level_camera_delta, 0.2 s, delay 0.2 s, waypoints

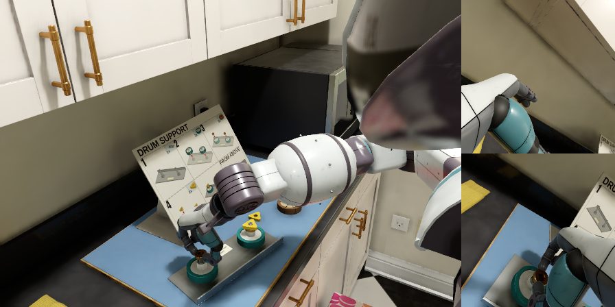R -94 605 686, 2 100 1, -73 1 68, 11, tips 24 35 133, 26 78 136, 9 55 79. L -374 435 367, 25 22 94, 92 25 -30, 119, tips 21 13 152, 30 -130 154, 6 -130 154. Camera 1591, -2 44 90, 100 4 0

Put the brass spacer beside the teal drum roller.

R500514500500500500489t500505498i501493497m500500500 L500501500
